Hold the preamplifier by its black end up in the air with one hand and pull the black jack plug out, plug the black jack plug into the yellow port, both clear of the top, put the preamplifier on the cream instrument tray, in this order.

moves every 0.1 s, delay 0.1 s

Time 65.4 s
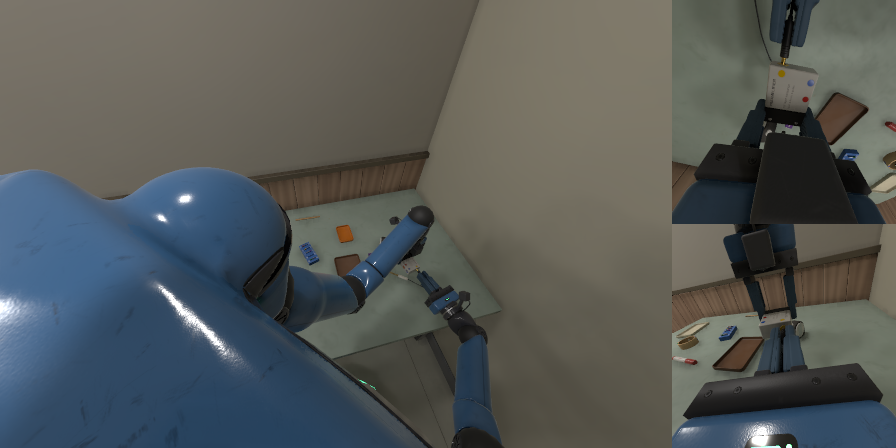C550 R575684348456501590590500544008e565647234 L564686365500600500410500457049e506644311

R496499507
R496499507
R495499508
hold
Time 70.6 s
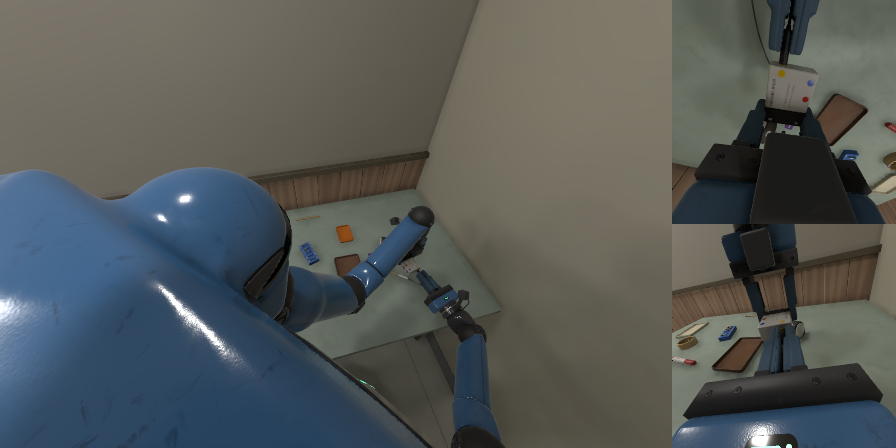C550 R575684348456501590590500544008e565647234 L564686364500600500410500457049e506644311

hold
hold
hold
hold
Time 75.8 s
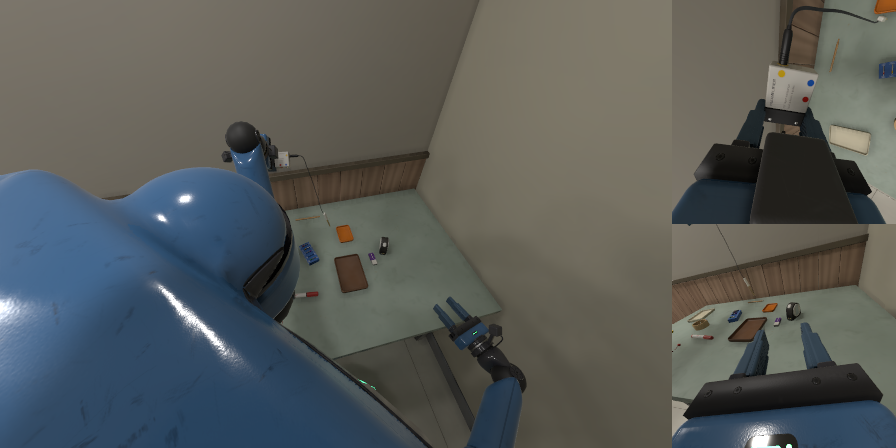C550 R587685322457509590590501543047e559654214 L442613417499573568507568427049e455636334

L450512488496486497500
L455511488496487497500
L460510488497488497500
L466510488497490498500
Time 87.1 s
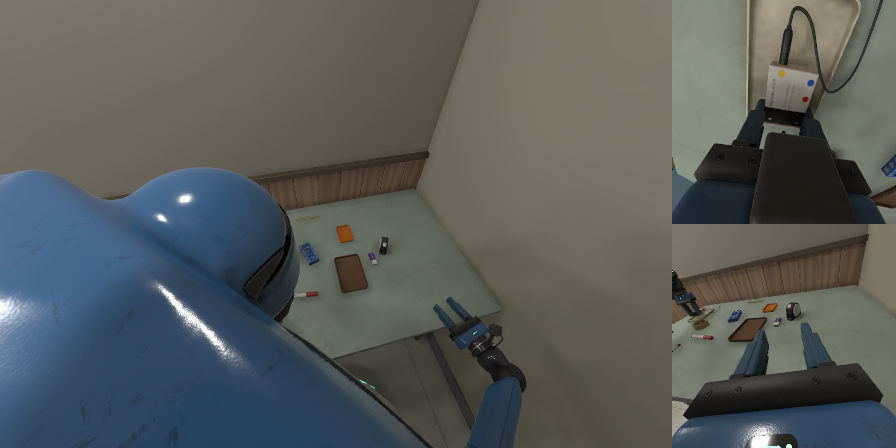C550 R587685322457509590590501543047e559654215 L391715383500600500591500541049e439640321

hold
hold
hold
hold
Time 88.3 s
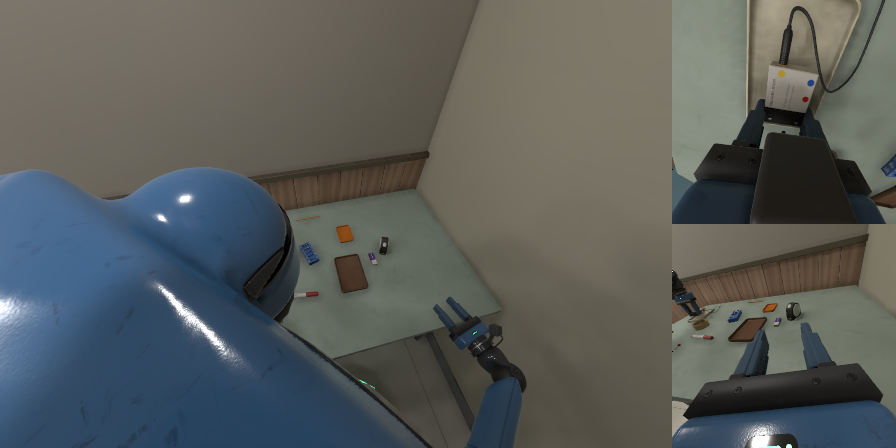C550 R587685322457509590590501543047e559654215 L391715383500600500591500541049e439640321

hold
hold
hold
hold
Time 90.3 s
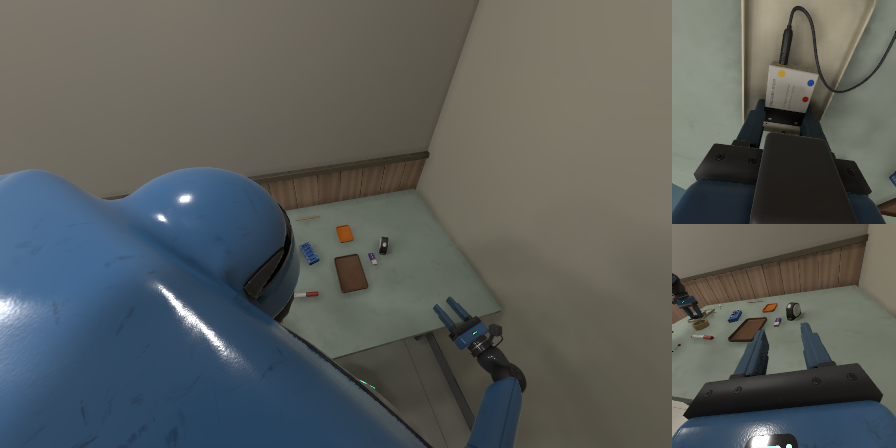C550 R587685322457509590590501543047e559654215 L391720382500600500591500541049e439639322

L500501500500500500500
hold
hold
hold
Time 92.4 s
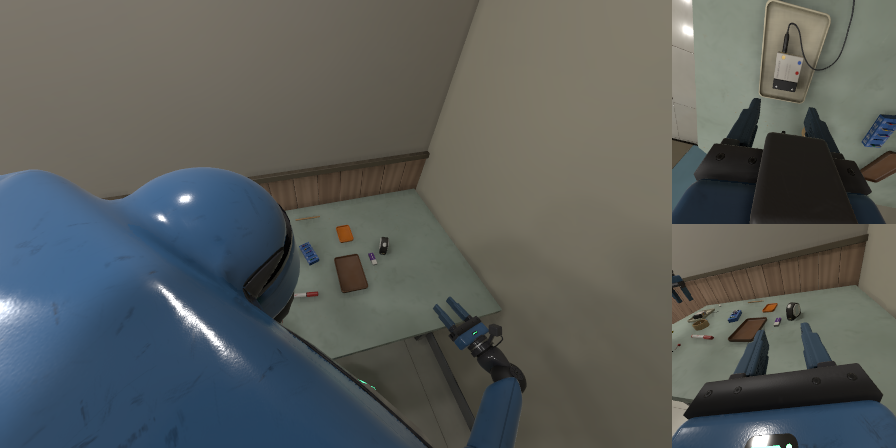C550 R587685322457509590590501543047e559654215 L391692382499600500591500542064e440641319

hold
hold
hold
hold
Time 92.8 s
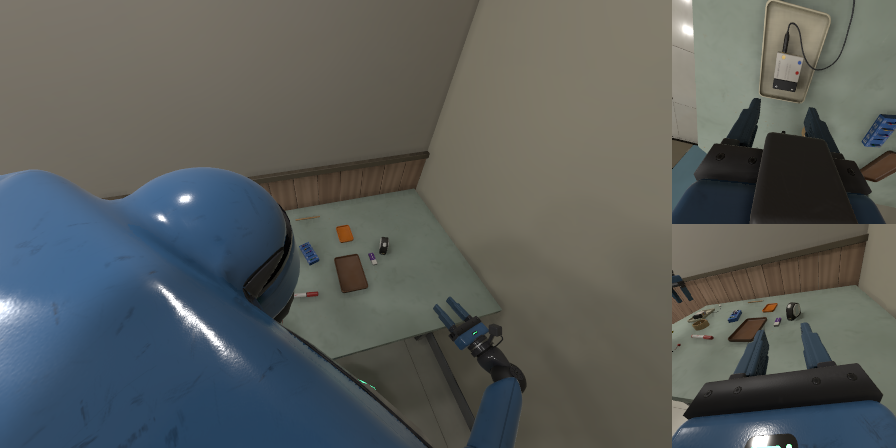C550 R587685322457509590590501543047e559654215 L391692382500600500591500542064e440641319

hold
hold
hold
hold
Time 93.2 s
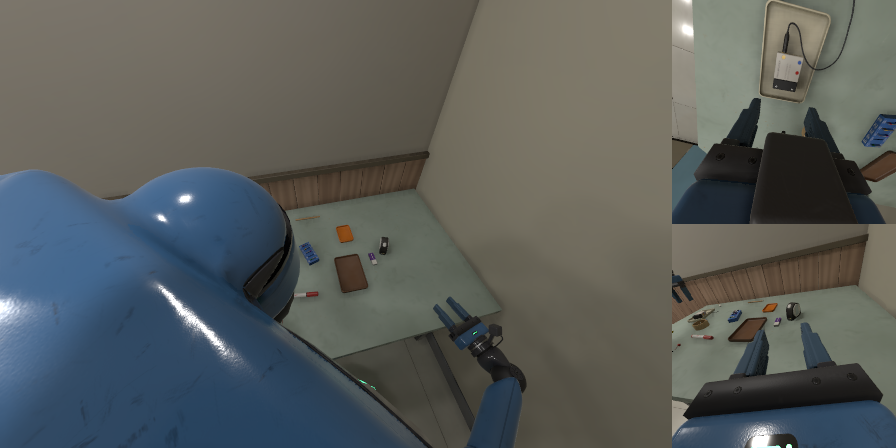C550 R587685322457509590590501543047e559654215 L391692382500600500591500542064e440641319

done
